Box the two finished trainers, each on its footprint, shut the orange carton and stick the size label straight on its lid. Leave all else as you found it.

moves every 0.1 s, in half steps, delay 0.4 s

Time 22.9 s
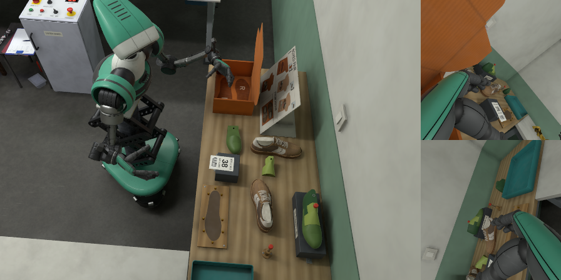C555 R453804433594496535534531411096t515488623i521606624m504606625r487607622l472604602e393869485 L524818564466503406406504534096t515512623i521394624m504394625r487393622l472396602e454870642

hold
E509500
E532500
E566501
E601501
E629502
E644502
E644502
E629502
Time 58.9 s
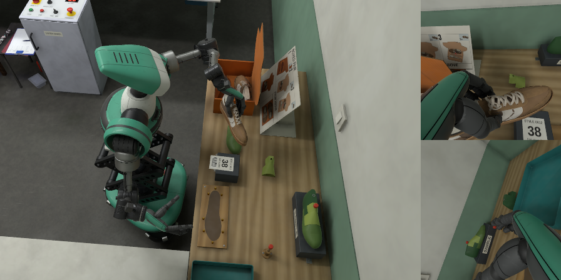C555 R487804377589496545544531416096t515488623i521606624m504606625r487607622l472604602e421869423 L539805496499587451406482470028t516473624i521431625m504429625r488429622l473423609e510794591

E421471
Ll500502500
hold
hold
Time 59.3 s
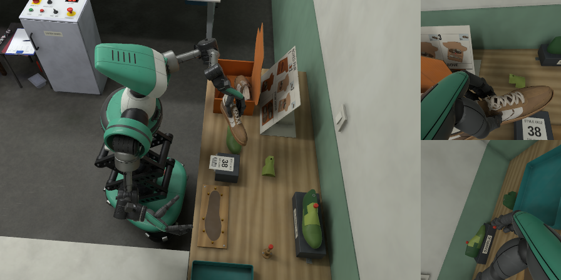C555 R487804377589496545544531416096t515488623i521606624m504606625r487607622l472604602e421869423 L539805496499587451406482470027t516473624i522432625m504430625r487430622l473426609e510794591

Lt504461482r501505499l500502500
hold
hold
Ll500502500
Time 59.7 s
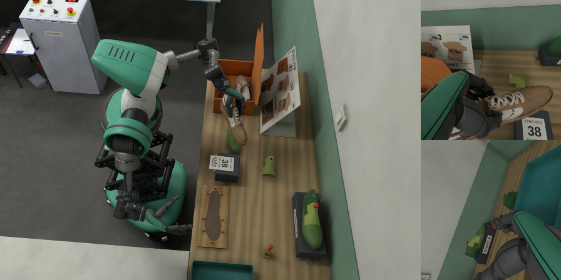C555 R487804377589496545544531416096t515488623i521606624m504606625r487607622l472604602e421869423 L539805496499587451406482470027t516473624i522432625m504430625r487430621l473428609e510794591

B500501500
B498506501
Ll500502500 B496514502
B493522504
B491529505
Ll500502500 B489536506
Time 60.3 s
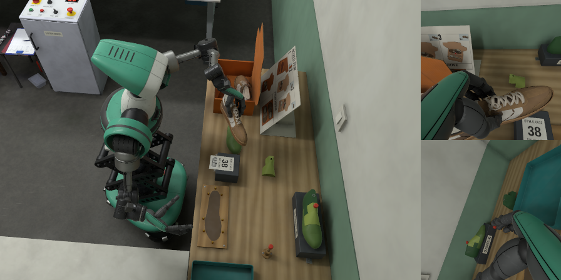C555 R487804378589496545544531416096t515488623i521606624m504606625r487607622l472604602e421869424 L539805496499587451406482470027t516473624i522432625m504430625r488430621l473431609e510794591

B487542507
B485547508
B484551509
Ll501502500 B483555509
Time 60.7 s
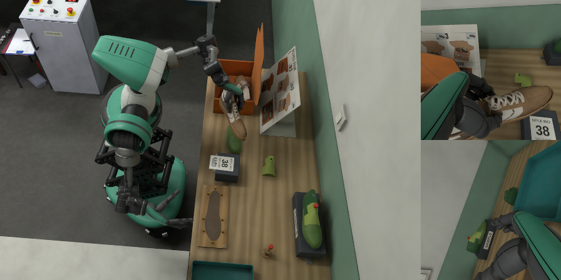C555 R487804388589496546545531416096t515488623i521606624m504606625r487607622l472604602e421869435 L538805507499587451407482469027t516473624i522432625m504430625r488430621l472432609e507794604

B482558509
B482559509
B482559510
B482558510
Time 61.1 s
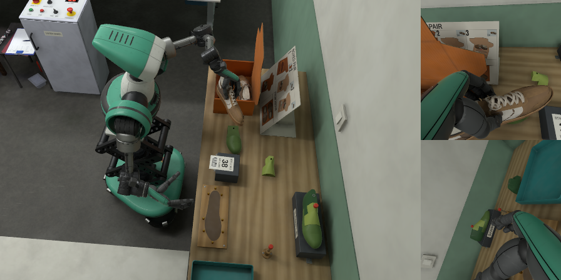C555 R487804412588496548547531417096t515488623i521606624m504606625r487607622l472604602e419869456 L535805533501587451407482467027t516473624i522432625m504430625r488430621l472432609e502794626

B482557509
B484554509
B485550509
B486544508
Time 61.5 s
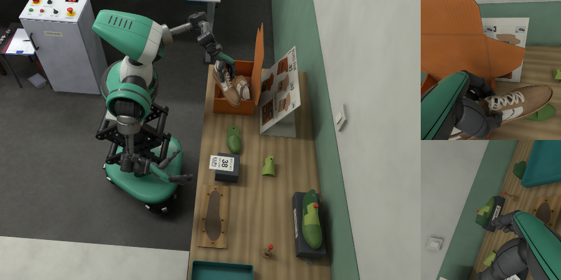C555 R486804436586496550549531418096t515488623i521606624m504606625r487607622l472604602e417869480 L531805557502587451408482465027t516473624i522432625m504430625r488430621l473433609e495794653

B488538506
B490532505
B493526504
B494518503
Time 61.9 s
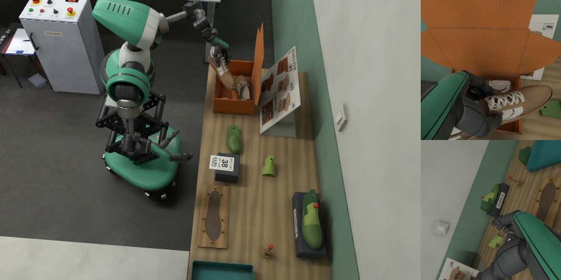C555 R484803459585496552551531420096t515488623i521606624m504606625r487607622l472604602e415869501 L526805582503587451409482462027t516473624i522432625m504430625r488430621l473433609e489794675

B497510502
hold
hold
hold
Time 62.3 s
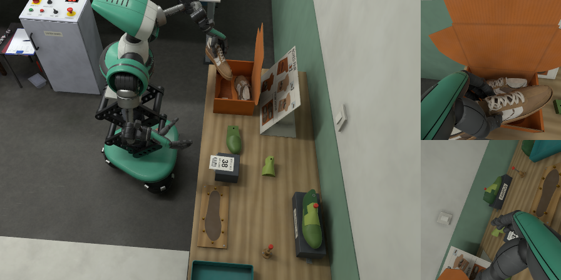C555 R483803473584496553552531420096t515488623i521606624m504606625r487607622l472604602e413869512 L523804596504587451410482461027t516473624i522432625m504430625r488430621l473433609e485794687

hold
Lt503461482i498526490r500505499l502502499
hold
hold
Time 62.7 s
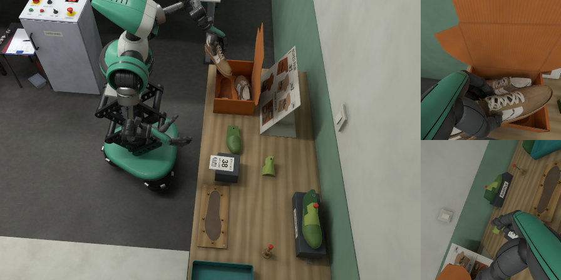C555 R483804474584496554552531420096t515488623i521606624m504606625r487607622l472604602e413869513 L523805597504587451410482461027t516473624i522432625m504430625r488430621l473433609e485794688

Ll501500500
hold
hold
L502494506500508500500
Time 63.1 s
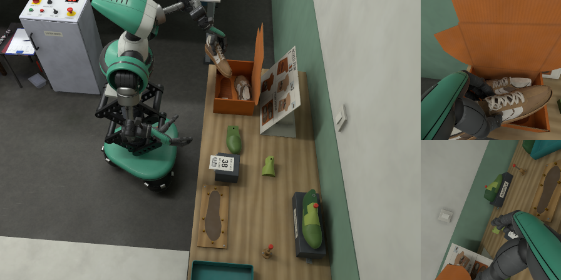C555 R483803474584496554552531420096t515488623i521606624m504606625r487607622l472604602e413869513 L523805598504587451410482461027t516473624i521432625m504430625r488430621l474433609e485794688

L506488510500516500500l499500500
L513482518500528500500
L517478523500538500500
L523488525500546500500
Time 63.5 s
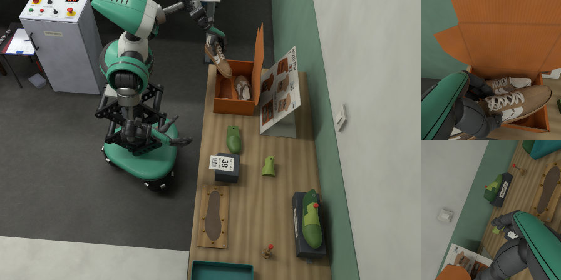C555 R483804474584496554552531420096t515488623i521606624m504606625r487607622l472604602e413869513 L523805598504587451410482461027t516473624i521432625m504430625r488430622l474433609e484794689

L529502519498550498500
L534528507498544498500
L538550495500534500500
L537576483500524500500
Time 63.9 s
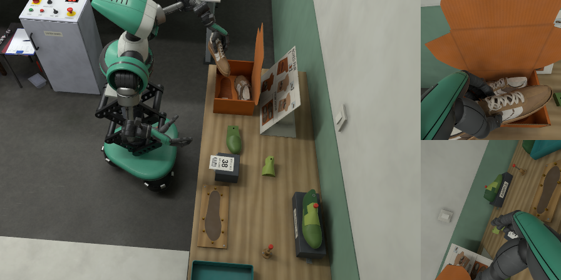C555 R483804474584496554552531420096t515488623i521606624m504606625r487607622l472604602e413869513 L525802601493587452403482481027t516473624i521432625m504430625r488430622l473432609e482796693

L537588475500518500500e506538490
L533586475500514498500e506534490
L529570479500510498500e506528488
L519552485500506500500e504524490
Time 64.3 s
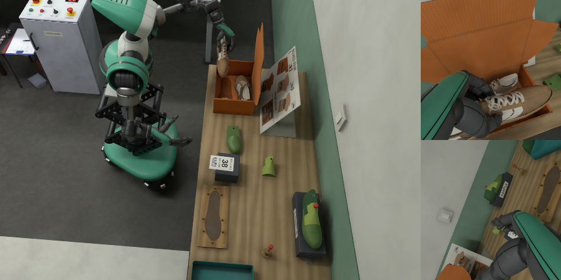C555 R483804474584496554552531420096t515488623i521606624m504606625r487607622l472604602e413869513 L533811601479587456402482511027t516473624i521432625m504430625r488430622l473432609e483803693

L512532490e502512494
L504516496
L502504500500500500500t502461482m501512495l500501500
hold
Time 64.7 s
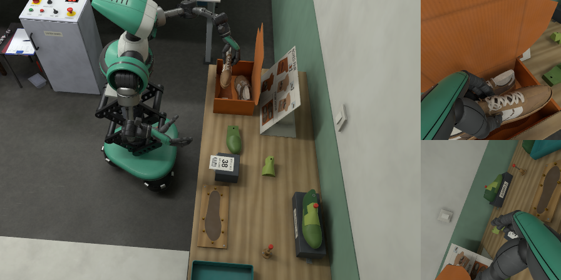C555 R483804474584496554552531420096t515488623i521606624m504606625r487607622l472604602e413869513 L538825597476587457403482518027t516473624i521432625m504430625r488430622l473432609e484809691

hold
L498496500
hold
L498496500
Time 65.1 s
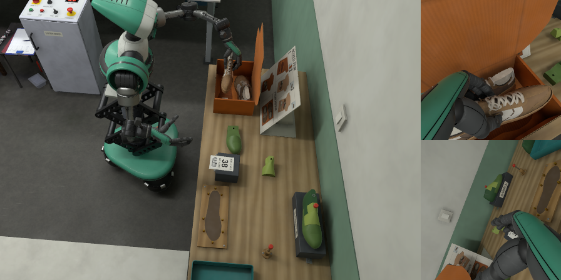C555 R483804474584496554552531420096t515488623i521606624m504606625r487607622l472604602e413869513 L539828596475587458404482519027t516473624i521432625m504430625r488430622l473433609e484810690

L498496500
hold
L498496500
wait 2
L502502500500498498500
L506508500
L508522500500496498500
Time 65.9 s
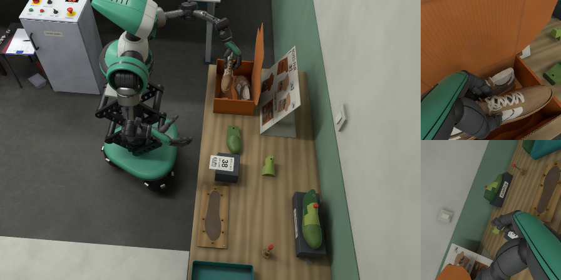C555 R483804474584496554552531420096t515488623i521606624m504606625r487607622l472604602e413869513 L539828596475587457403482519027t516473624i521432625m505431625r488430622l473433609e484810690

L508534502502494498500
L504552502
L500564500500496498500
L496572500
L494572500
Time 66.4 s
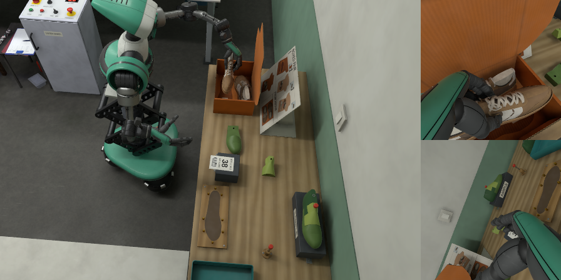C555 R483804474584496554552531420096t515488623i521606624m504606625r487607622l472604602e413869513 L540831596477587457403483517027t516473624i521432625m505431625r488430622l473433609e483812691

L494568502
L492564500
L492554500e492516506
L494544500
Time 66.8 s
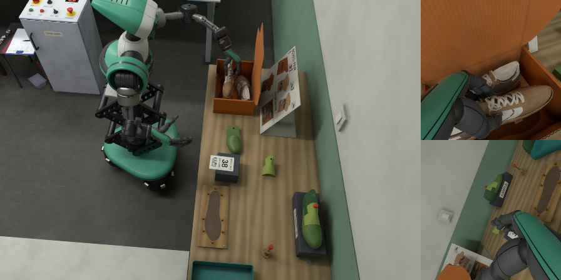C555 R483804474584496554552531420096t515488623i521606624m504606625r487607622l472604602e413869513 L541845596479588457402484515027t516473624i521432625m505431625r488430622l473433609e481818692

L494532502
L494526502
L496518500
L498512500
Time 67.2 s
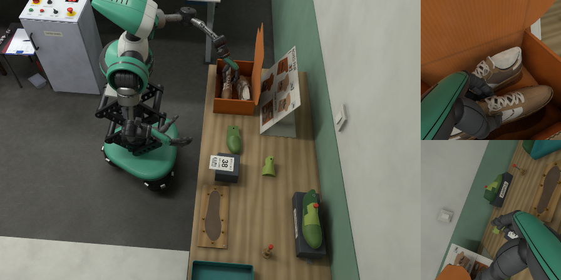C555 R483804474584496554552531420096t515488623i521606624m504606625r487607622l472604602e413869513 L539857596479588457402484515027t516473624i521432625m505431625r488430622l473433609e480822693

hold
Lm500511496l500501500
hold
hold
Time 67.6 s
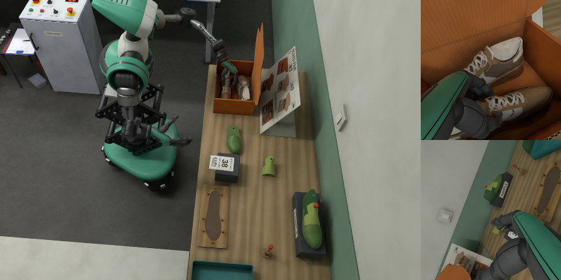C555 R483803474584496554552531420096t515488623i521606624m504606625r487607622l472604602e413869513 L539862596480588456402485515027t516473624i521432625m505431624r488431621l473433609e479824694

L498502500
L494498500
L490496500
L488494500
L488498500
L494502502
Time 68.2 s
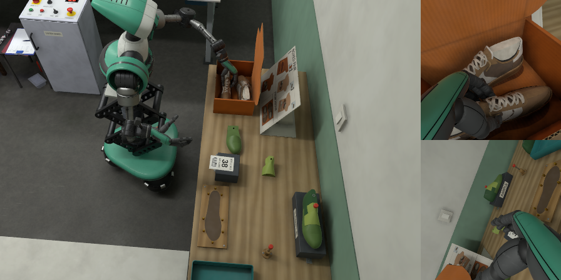C555 R483804474584496554552531420096t515488623i521606624m504606625r487607622l472604602e413869513 L538862596480588457402485515027t516473624i521432625m505431624r488431621l473433609e479824694

hold
hold
L498504500t502469488i499519493m500508497r500504499l499501500
Lt500489497i500507498m500503499r500501500l500501500
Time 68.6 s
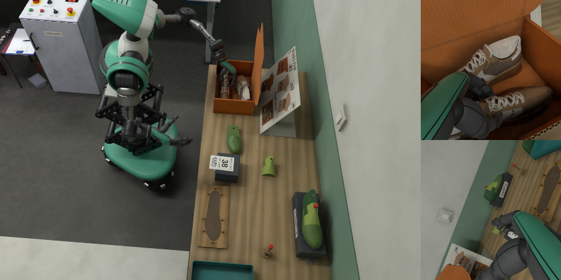C555 R483804474584496554552531420096t515488623i521606624m504606625r487607622l472604602e413869513 L536862596480588457402485515027t515473624i521432625m505431624r488430621l473433609e478824695

Lt500501500i500499500m500499500r500499500l500499500
Li500498500r500498500l500498500
Lt500500499i500498500m500498500r500498500l500497500
Lt500500499i500498500m500497500r500497500l500497500
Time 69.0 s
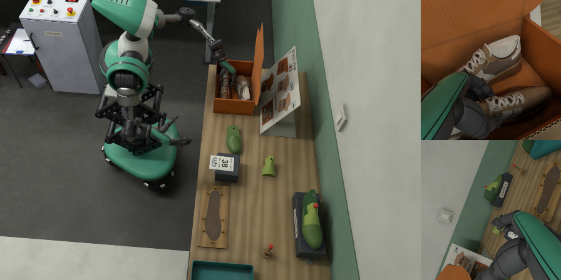C555 R483804474584496554552531420096t515488623i521606624m504606625r487607622l472604602e413869513 L536862596480588457402485515028t515475624i521433625m504431624r488431621l473433609e478824695

Lt500504499i500494500m500494500r500494500l500493500
Lt500506500i500490501m500490501r500490500l499490500
Li500490500m500489501r500492500
Lm500495500r500497500
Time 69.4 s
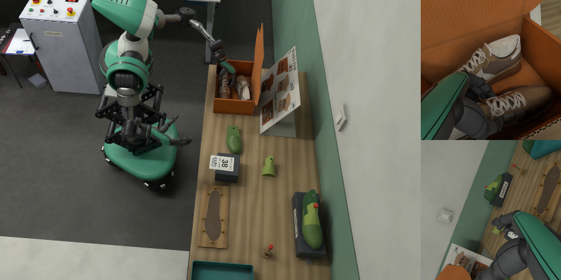C555 R483804474584496554552531420096t515488623i521606624m504606625r487607622l472604602e413869513 L536862596480588457402485515037t515480624i521430625m505428624r488428621l473430609e478824695

L500498500t499500500i500501500m500501500r500502500
Lt500498500i500503500m500505500r500503500
Li500504500
hold
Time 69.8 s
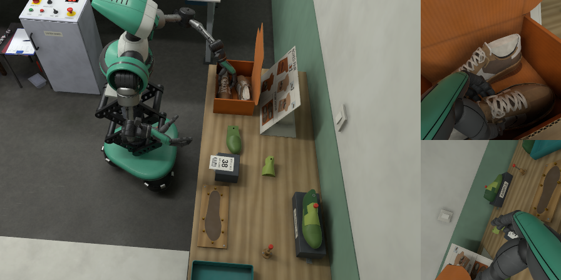C555 R483804474584496554552531420096t515488623i521606624m504606625r487607622l472604602e413869513 L536862596479588457402484515053t515486624i521419625m505417625r488419621l473421609e478824695

Lt500492500i499503500r500505500l500504500
Lt501483498i499508499m500503499
L500496500t502475495i499511498m500505498r500503500
L502488500t501478496i500509499m500505499
L504476500t501482497i500508499l500501500
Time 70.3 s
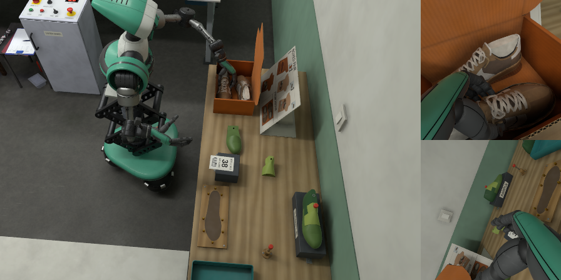C555 R483804474584496554552531420096t515488623i521606624m504606625r487607622l472604602e413869513 L536862596479588457402484515049t515486624i521422625m505421625r488422621l472421609e478824695

L506456500t500488498i500506499m500503499r500502499
L508438500t500492499i500505500m500503500
L510420500t500495500i500504500m500502500r500501500
L512412500t500496500i500502500m500501500e516460489
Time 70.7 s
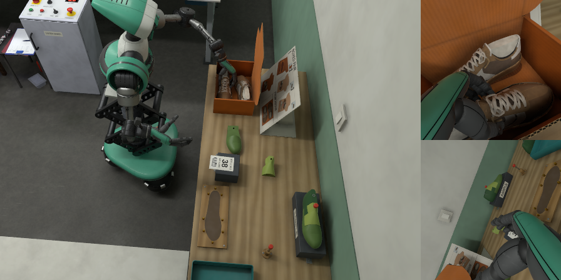C555 R483804474584496554552531420096t515488623i521606624m504606625r487607622l472604602e413869513 L537861596479588457402484515046t515482624i521423625m504421625r488422622l473424609e478824695

L514410497t500498500e518458487
L512418498t500505500i500497500l500495500e516462487
L510430500
L510438500l500496500
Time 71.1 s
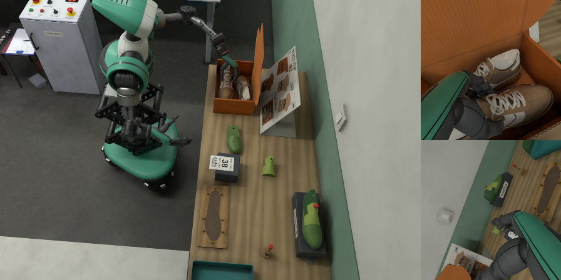C555 R483804474584496554552531420096t515488623i521606624m504606625r487607622l472604602e413869513 L539846596480588456402484515040t515479624i521426625m504423625r487422622l473425609e481818693

L506456500
L504470500
L502486500
hold
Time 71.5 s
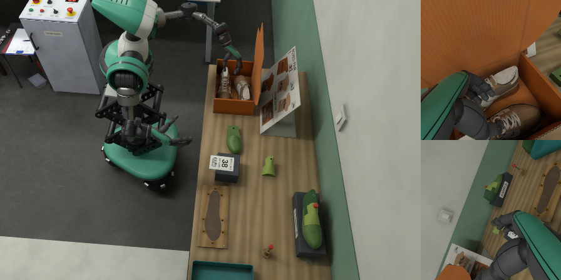C555 R483804474584496554552531420096t515488623i521606624m504606625r487607622l472604602e413869513 L541831596479588457402484515046t515483624i521423625m504423625r488423622l473420609e483812691

hold
hold
hold
hold
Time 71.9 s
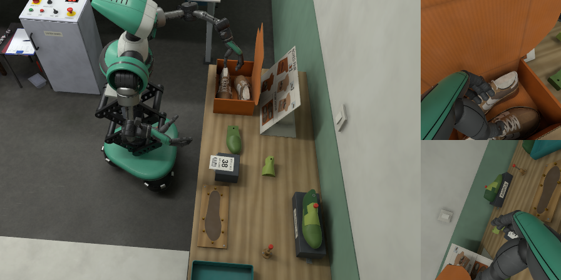C555 R483804474584496554552531420096t515488623i521606624m504606625r487607622l472604602e413869513 L542828596479588457402484515046t515484624i521423625m504423625r488423622l473420609e484810690

hold
L500502502
hold
L500500500
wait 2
R504502504502496506500t500505501i500495501m500494500r500495500l500496502 Lt500495500i500505500m500505500r500505500l500505500
R510504510504492514500t500510501i500490501m500489500r500489500l500492504
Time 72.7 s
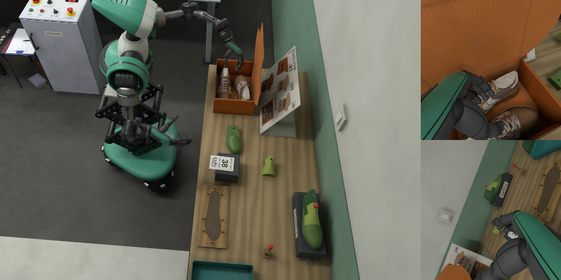C555 R483804474584496554552531420096t515488623i521606624m504606625r487607622l472604602e413869513 L542828596479588457402484515046t515484624i521423625m504423625r488423622l473420609e484810690

R521506519503486524500t500513503i500493502m500495500r500494500l500496502 Lt500495500i500505500r500505500l500505500
R531510525501480534500t500503500i500499500r500499500l500503499 Lt500496500i500505500m500505500r500505500l500505500
R539512533498474546500t500502500i500498500m500497500r500498500l500501500 Lt500496500i500505500r500505500l500505500
R543514536492468552500t500515501i500491501m500494500l500497502 Li500505500m500505500r500505500l500505500
R545512538480466553500t500499500i500500499m500498500r500499500l500499501e482400399 Lt500496500i500505500m500505500r500506500l500505500
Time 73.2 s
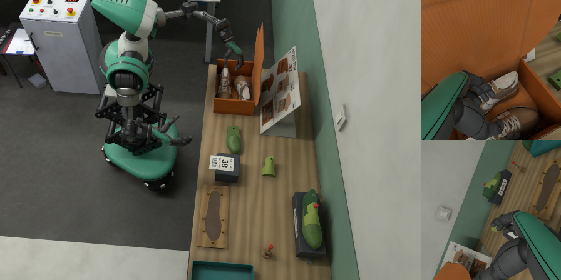C555 R484804475582500557553536423089t515495624i521598626m504599625r488599622l472599605e412867508 L542828596479588457402484515038t515480624i521427625m504427625r488427622l473424609e484810690

R545512538470464549500t500504500i500499500m500499500r500499500l500497501e487386404 Lt500496500i500505500r500505500l500505500
R545510538460462543500t500492499i500503499r500499500 Lt500496500i500505500m500505500r500506500l500505500
R543508538453460534500t500496499 Lt500496500i500505500m500505500r500506500l500505500
R541510539449460524500 Lt500496500i500505500m500505500r500506500l500505500
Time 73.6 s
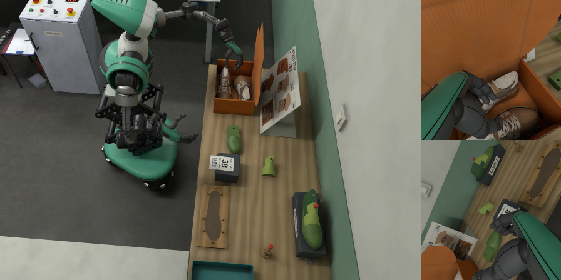C555 R492808482566525571554551432075t515505626i521593626m504595625r488597622l472598605e410852491 L542828596479588457402484515029t515476624i521433625m504432625r488433622l473430609e484810690

R539510539447460516500 Lt500496500i500506500m500505500r500506500l500505500
R535508537444458506500 Lt500495500i500506500m500505500r500506500l500505500
R533508537444456498500 Lt500495500i500506500m500505500r500506500l500505500
R531508537446454490500 Lt499495500i500506500m500505500r500505500l500505500
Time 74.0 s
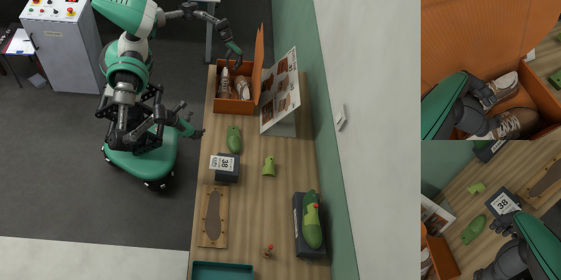C555 R500811490534560572557547433081t515499625i521595626m504595625r488596622l473593608e411830477 L542828596479588457402484515018t515471624i521439626m504438625r488440622l473436609e484810690

R529510537447454484500 Lt499495500i500505500m500505500l500505500
R527510537451452476500 Lt500495500m500505500l500504500
R525510535455450472500 Lt500495500
R523510533461450465500 Lt500495500
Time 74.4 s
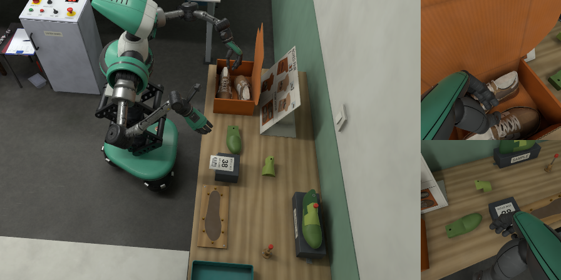C555 R506814496512585550575526439082t515498625i521595625m504595625r488596622l473593608e414815473 L542828596479588457402484515007t516466624i521445626m504444625r487447622l473442609e484810690

R521510533465450461500 Lt501494498i500504498m500501499
R519512531469450459500 Lt502483493i499510496m500505498
R517512527473450459500 Lt503479491i499512495m500506497
R515510523479456463500 Lt502486494i499509496m500504498
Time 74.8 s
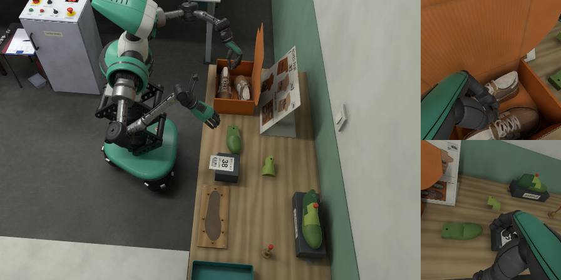C555 R513817503516597521594492467082t515498625i521595625m504595625r488596622l473593608e414816473 L542828596479588457402484515000t515460625i521449626m504449625r487449622l473447609e484810690

R513508518485462469500 Lt501496499i500504499m500501500
R508506512489472478500 Lt501500499i500502499m500499500
R506506508493482484500
Lm500501500
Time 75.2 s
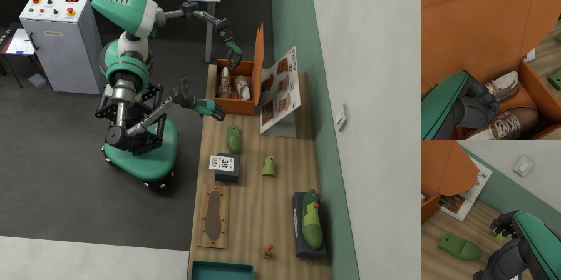C555 R517819507534593510594466500082t515498625i521595625m504595625r488596622l473593608e411830477 L542828596479588457402484515000t515456623i521449626m504451625r487449622l473447609e484810690

Lm500501500
Lt501496499
Li500499500
hold
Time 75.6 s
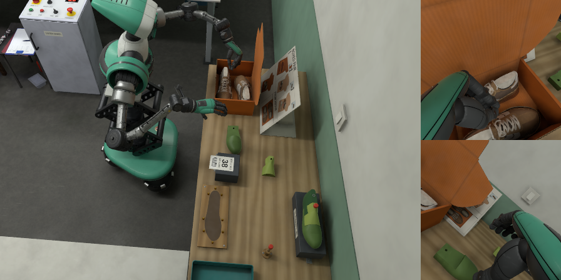C555 R519820510546588510586453519082t515498625i521595625m504595625r488596622l473593608e409836479 L542828596479588457402484515000t514460624i521451625m504450625r487449622l473447609e484810690

E500508
R500498500 E500532
E501561
R500498500500498500500 Lt500496499 E501583
E501583
Li501498500 E501561
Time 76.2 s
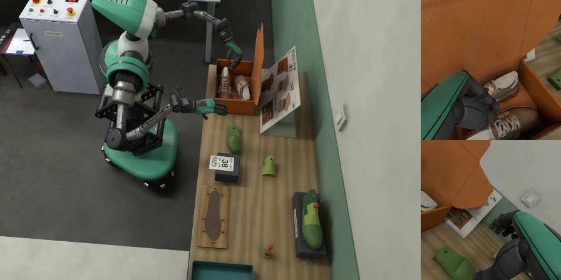C555 R519820510546588510586453518082t515498625i521595625m504595625r488596622l473593608e409836479 L542828596479588457402484515000t514461624i521452625m504451625r487449622l473447609e484810690

hold
Lt501497499
hold
hold
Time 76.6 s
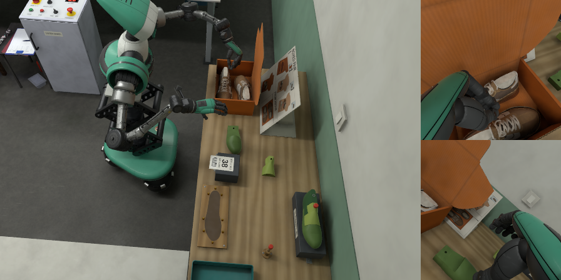C555 R519820510546588510586453519082t515498625i521595625m504595625r488596622l473593608e410835479 L542828596479588457402484515000t514461624i521452625m504451625r487449622l473447609e484810690

hold
hold
hold
R498492500e500498502 L500492500e500500496
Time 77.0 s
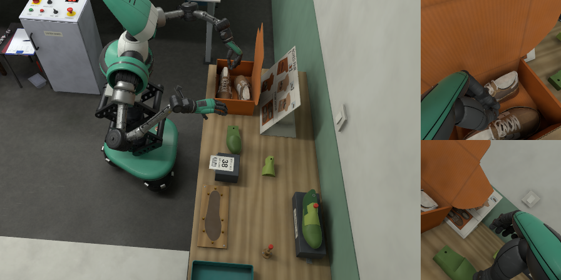C555 R519820510546588510586453519082t515498625i521595625m504595625r488596622l473593608e410835479 L542828596479588457402484515000t514461624i522452625m504451625r487449622l473447609e484810690

R498478500e502490504 L498478500e498498490
R498462500500500498500e504476506 L498462500500500498500e494488486
R496452500e504464506 L496450502e492480484
R496442500e506456502 L496442502e491472480
R498444500e504452502 L498444500e493468480
R500450500e502454502 L500452500e492466484
